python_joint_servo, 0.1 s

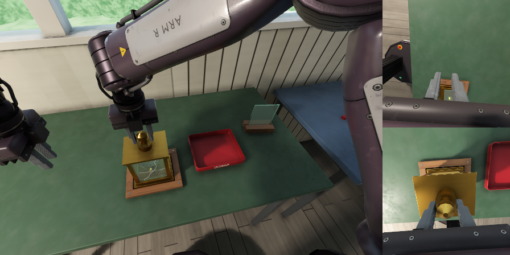R joints 140 -13 -133 87 -34 51 -167, 462 89 213, 0 0 -100, 10 -100 0, 38. L joints 155 57 -144 119 -81 29 52, 406 316 233, 0 0 -100, 100 8 0, 20. Torso joints 691. Base. Head -8 48. Camera 134 -8 601, 67 -10 -74, -14 -99 0
right.servo_j([2.452, -0.229, -2.315, 1.526, -0.586, 0.886, -2.923])
right.gripper.move(0.038)
left.servo_j([2.709, 1.004, -2.518, 2.069, -1.407, 0.498, 0.910])
left.gripper.move(0.020)
torso.move(0.691)
base.move(0.000, 0.000, 0.000)
head.move(-0.142, 0.829)

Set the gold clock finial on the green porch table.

right.servo_j([2.410, -0.207, -2.259, 1.508, -0.704, 0.859, -2.642])
head.move(-0.140, 0.830)
